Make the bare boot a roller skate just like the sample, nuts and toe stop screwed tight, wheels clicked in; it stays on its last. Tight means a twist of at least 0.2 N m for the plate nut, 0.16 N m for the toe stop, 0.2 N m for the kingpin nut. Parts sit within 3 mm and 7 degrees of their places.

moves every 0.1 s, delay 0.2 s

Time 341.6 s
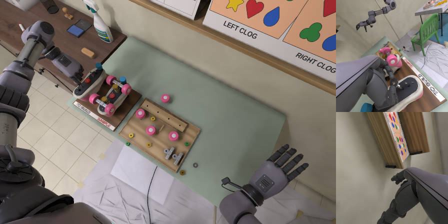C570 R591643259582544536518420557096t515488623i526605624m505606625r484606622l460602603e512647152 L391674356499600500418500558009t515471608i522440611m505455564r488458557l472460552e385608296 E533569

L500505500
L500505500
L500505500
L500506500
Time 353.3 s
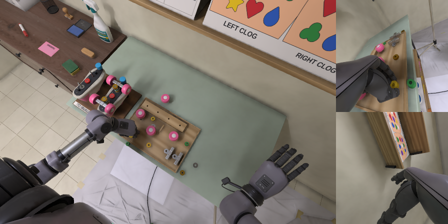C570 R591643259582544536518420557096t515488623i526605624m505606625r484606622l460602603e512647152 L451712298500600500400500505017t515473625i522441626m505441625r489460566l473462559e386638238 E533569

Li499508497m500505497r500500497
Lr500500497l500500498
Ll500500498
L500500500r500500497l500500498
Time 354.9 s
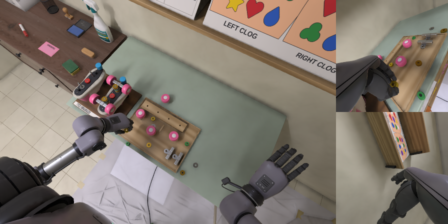C570 R591643259582544536518420557096t515488623i526605624m505606625r484606622l460602603e512647152 L448692301500600500421500439014t515470625i521441626m505440625r488457556l472460551e379630224 E533569

L496478504500472501500
L496478504500472501500
L495480505500473501500
L493482506500473501500
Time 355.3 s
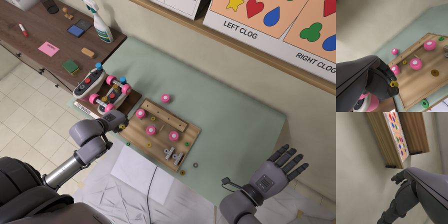C570 R591643259582544536518420557096t515488623i526605624m505606625r484606622l460602603e512647152 L447682303501600500453500412014t515470625i521441626m505440625r488457556l472460551e387634215 E533569

L491484508500473501500
L489485510500473501500
L487487513500472501500
L486489514500472501500
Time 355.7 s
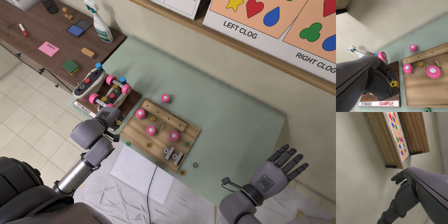C570 R591643259582544536518420557096t515488623i526605624m505606625r484606622l460602603e512647152 L443675305500600500491500400014t515470625i521441626m505440625r488457556l472460551e399640213 E533569

L486490513500473501500
L486489513499474501500
L488491511499478501500
L490492510500481501500
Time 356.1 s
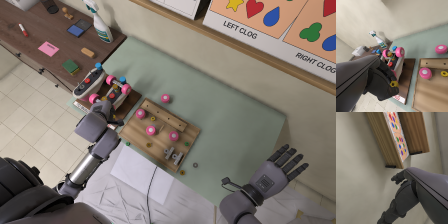C570 R591643259582544536518420557096t515488623i526605624m505606625r484606622l460602603e512647152 L437669311501600501533501405014t515470625i521441626m505440625r488457556l472460551e405645222 E533569

L493495506499486501500
L495496504499491501500
L493497507500494500500t502489497
L489498511500493500500t502491498i500506499m500504499
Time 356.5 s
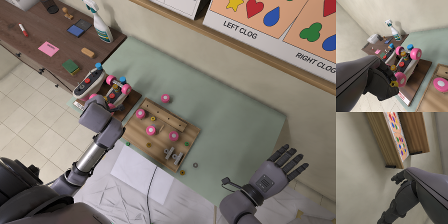C570 R591643259582544536518420557096t515488623i526605624m505606625r484606622l460602603e512647152 L433666315500600501555500417014t515470625i521441626m505440625r488457556l472460551e407648229 E533569

L481497517499491501500
L475496524499488501500
L467496530500484500500t501490497i499506497m500504498
L461496535500481500500t501489497i499507497
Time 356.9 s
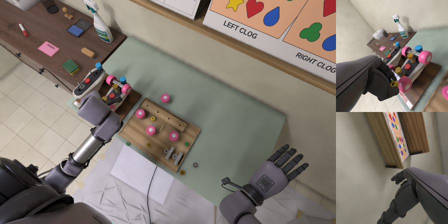C570 R591643259582544536518420557096t515488623i526605624m505606625r484606622l460602603e512647152 L427665321500600500565500424015t516470625i521441626m505440626r488457556l472460551e394642243 E533569

L457496538500480500500t501488496
L458498538500480500500t501487496m500505498
L460503537500480500500
L462507536500480500500
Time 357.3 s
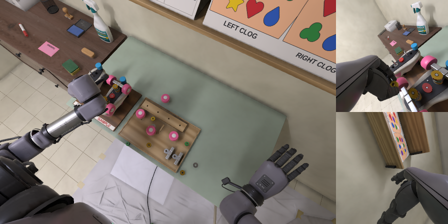C570 R591643259582544536518420557096t515488623i526605624m505606625r484606622l460602603e512647152 L410664336500600500584500445014t515470624i521441626m505440625r488457556l472460551e371618267 E533569

L468508530500483500500
L474508524501487500500
L481507517501491501500
L489504510500495501500
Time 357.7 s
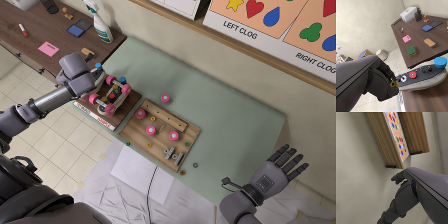C570 R591643259582544536518420557096t515488623i526605624m505606625r484606622l460602603e512647152 L394667351500600500596500471014t515470624i521441626m505440625r488457556l472460551e373615275 E533569

L495503505500497500500
Lt501490497m500504498
hold
Lt501491498i500505498
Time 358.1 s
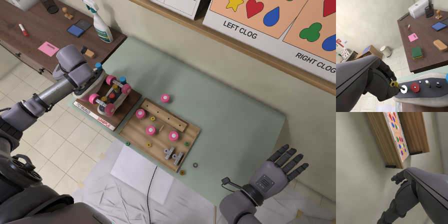C570 R591643259582544536518420557096t515488623i526605624m505606625r484606622l460602603e512647152 L390668355500600500598500479014t515470624i521441626m505440625r488457556l472460551e376617276 E533569

hold
hold
L500501500m500503499
L500504501500501500500
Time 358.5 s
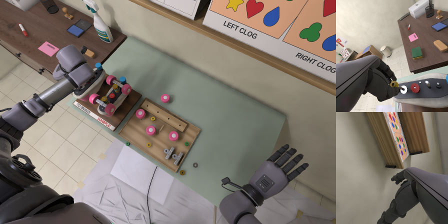C570 R591643259582544536518420557096t515488623i526605624m505606625r484606622l460602603e512647152 L390668355500600500598500478015t515470624i521441625m505441625r488457556l472460551e376618276 E533569

L499505502
L499505501500501500500
L499505501
L500506501501501500500
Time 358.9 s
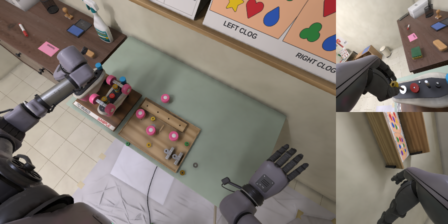C570 R591643259582544536518420557096t515488623i526605624m505606625r484606622l460602603e512647152 L390670356500600500597500477015t515470624i521441625m505440625r488457556l472460551e377619276 E533569

L500506501
L500506500
L500505500
L500506500
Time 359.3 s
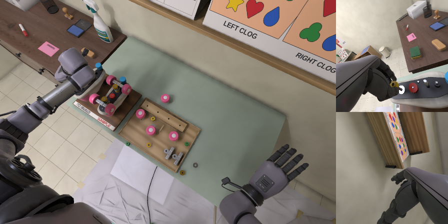C570 R591643259582544536518420557096t515488623i526605624m505606625r484606622l460602603e512647152 L389673356500600501597500476015t515470624i521441625m505440625r488457556l472460551e378621275 E533569

L500506500
L500506500
L500505500
L500505500
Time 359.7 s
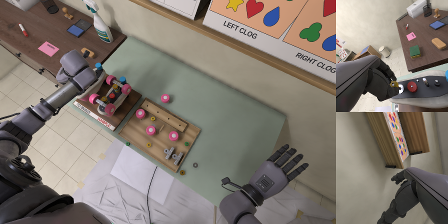C570 R591643259582544536518420557096t515488623i526605624m505606625r484606622l460602603e512647152 L390675356500600501597500476015t515470624i521441625m505440625r488457556l472460551e380623274 E533569

L500506500
L500506500
L500505500
L500505500
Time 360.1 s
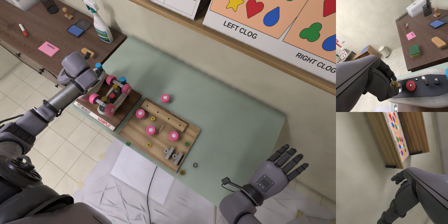C570 R591643259582544536518420557096t515488623i526605624m505606625r484606622l460602603e512647152 L390678356500600501597500476015t515470624i521441625m505440625r488457556l472460551e382625273 E533569

L500506500
L500506500
L500506500
L500505500
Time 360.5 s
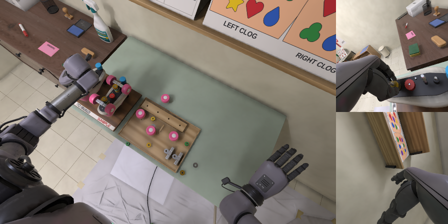C570 R591643259582544536518420557096t515488623i526605624m505606625r484606622l460602603e512647152 L390680356500600501597500476015t515470624i521441625m505440625r488457556l472460551e383627273 E533569

L500505500
L500505500
L500503500
L500500500
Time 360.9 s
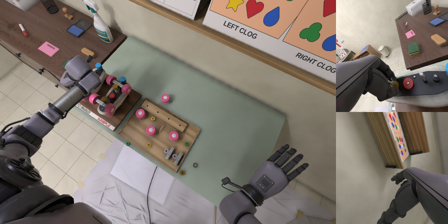C570 R591643259582544536518420557096t515488623i526605624m505606625r484606622l460602603e512647152 L390682356500600501597500476015t515470624i521441625m505440625r488457556l472460551e385629272 E533569

Lt502489497m500504498
hold
hold
hold
hold
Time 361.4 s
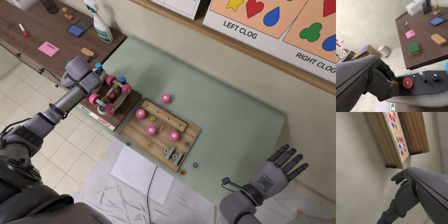C570 R591643259582544536518420557096t515488623i526605624m505606625r484606622l460602603e512647152 L390683356500600501597500476014t515470624i521441625m505440625r488457556l472460551e385629272 E533569

Lt502490498
Lt501495499i500502499m500502499
Lt499500500i500499500m500499500
Lt500501500
Lm500499500
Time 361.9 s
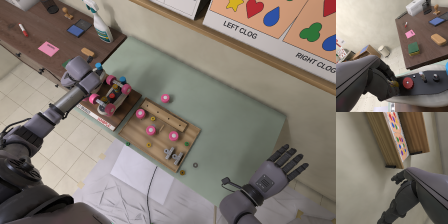C570 R591643259582544536518420557096t515488623i526605624m505606625r484606622l460602603e512647152 L390683356500600501597500476016t516471625i522440625m505440625r488457556l472460551e385629272 E533569

Lt500501500i500499500m500499500
Lt500501500i500498500m500498500
Lt500505500i501493500m500494500r500500501l500500501
Lt500507500i501491500m500492500r500501505l500501504
Lt500505500r500503506l500501504
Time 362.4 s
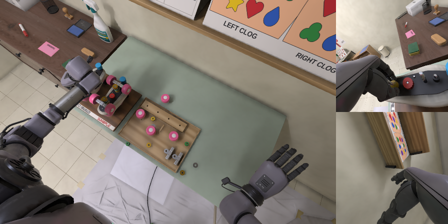C570 R591643259582544536518420557096t515488623i526605624m505606625r484606622l460602603e512647152 L390683356500600501597500476020t515472625i522438625m505438625r488457556l472460551e385629272 E533569

Lt500501499r500502507l500501505
Lt500499500r500501505l500501504
Lr500500504l500501504
Ll500501502
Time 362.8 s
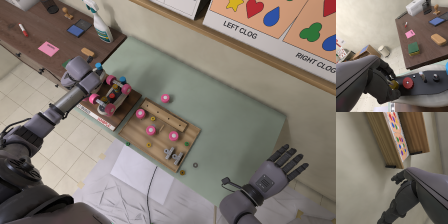C570 R591643259582544536518420557096t515488623i526605624m505606625r484606622l460602603e512647152 L390683356500600501597500476032t515477624i523430625m505430625r489460563l473461556e385629272 E533569

L500499500
L500495500
L500490500
L500484500499500500500
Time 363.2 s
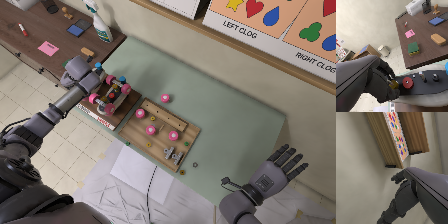C570 R591643259582544536518420557096t515488623i526605624m505606625r484606622l460602603e512647152 L390682356500600501597500476032t515477625i523430625m505430625r489460566l473462559e384628272 E533569

L500479500
L500480500
L499484500
L500490500
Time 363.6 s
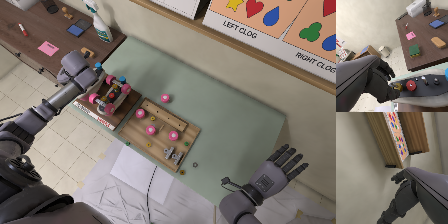C570 R591643259582544536518420557096t515488623i526605624m505606625r484606622l460602603e512647152 L390674356500600500597500476032t515477625i523430625m505430625r489460566l473462559e379622275 E533569

hold
hold
hold
L500500500
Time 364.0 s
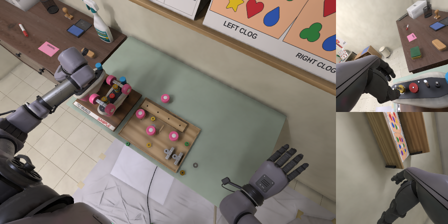C570 R591643259582544536518420557096t515488623i526605624m505606625r484606622l460602603e512647152 L390671356500600500597500476032t515477625i523430625m505430625r489460566l473462559e378620275 E533569

Lt499501500i500497501m500501500
Lt499509501i501488502m500510494
Lt499522501i502477502m500524475
Lt500530499i503471499m500525462
Lt500526497i502478497m500513462
Lt501516497m500502476
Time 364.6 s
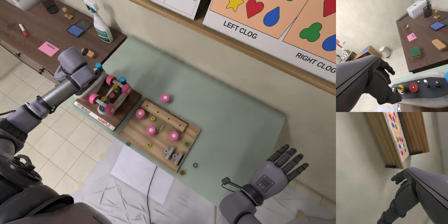C570 R591643259582544536518420557096t515488623i526605624m505606625r484606622l460602603e512647152 L390671356500600500597500476052t514496626i525407628m505453601r489460566l473462559e378620275 E533569

Lm500500488
Lm500501494
Lt500496501m500501497
L500497500i500504501
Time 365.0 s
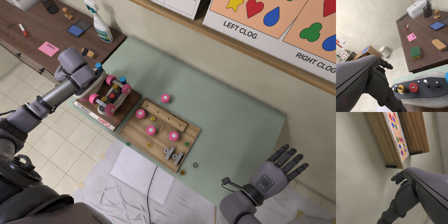C570 R591643259582544536518420557096t515488623i526605624m505606625r484606622l460602603e512647152 L390671356500600500597500476072t515512623i526396625m505456576r489460566l473462559e378620275 E533569

L500492500t500495501i500505501
L500490500t500494501i500505501
L499490500t500495500i500505500
L500493500t500498500i500502500
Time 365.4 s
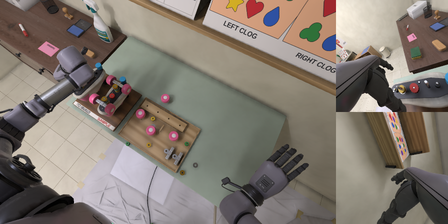C570 R591643259582544536518420557096t515488623i526605624m505606625r484606622l460602603e512647152 L390669356500600500597500476063t515506624i525401626m505457574r489460566l473462559e376617276 E533569

Lt500494501i500506501m500500498r500500499l500500499
Lt500499500i500501500m500499500r500500501l500500501
Lt500497500i500502500m500499500r500500501l500500501
Lt500494500i500505500m500500499r500500498l500500499
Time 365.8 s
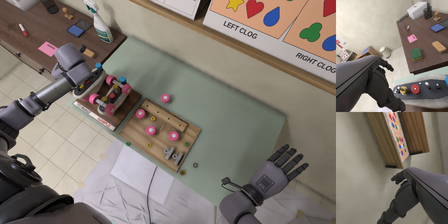C570 R591643259582544536518420557096t515488623i526605624m505606625r484606622l460602603e512647152 L390667356500600500597500476055t515501625i525406627m505456573r489460566l473462559e374615277 E533569

Lt499501500i500499500m500501500r500500499l500500499
Lt499503500r500500501l500501500 B499499499
Lm500500501r500500501l500500501 B493494493
Li500499499r500500501 B483485482
B472476471
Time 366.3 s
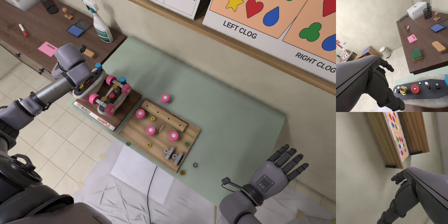C569 R592643257582544535519420557096t515488623i526605624m505606625r484606622l460602603e512647151 L391666356500600500597500476056t515502625i525405626m505457574r489460566l473463559e375615276 E533569

B463469462
B456465456
B455464455
B457465456
